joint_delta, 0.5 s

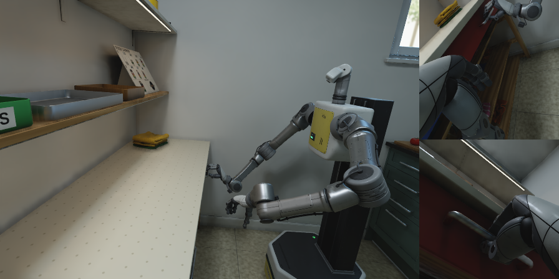R joints 33 21 -64 39 -101 -79 159, 728 -175 716, 100 -3 -6, 6 -1 100, 0, tips 18 45 133, 19 55 134, 7 51 133, -11 53 129. L joints 32 71 -63 90 -58 27 113, 555 303 705, 8 -11 -99, -54 83 -14, 78, tips 11 -4 134, 25 -98 135, 7 -98 135, -11 -99 131. Torso joints 644. Base. Camera 722 1230 1313, -1 -97 -26, -100 -1 7

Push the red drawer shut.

R513489501469501505516500t503529485i502486493m499494496r500500500 L500500500500500500500501t500500500i500500500m500500500r500500500
